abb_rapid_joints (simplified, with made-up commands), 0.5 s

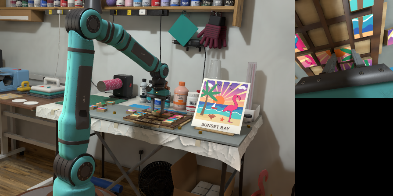R joints -13 -1 118 1 60 -12, 604 129 55, 4 2 -100, -42 91 0, 47. Camera -438 -1140 440, 59 78 -19, 80 -60 5
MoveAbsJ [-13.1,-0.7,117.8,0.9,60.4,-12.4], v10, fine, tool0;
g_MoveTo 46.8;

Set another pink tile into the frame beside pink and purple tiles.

MoveAbsJ [-13.1,-0.2,118.4,0.9,59.5,-12.4], v20, fine, tool0;
g_MoveTo 61.8;
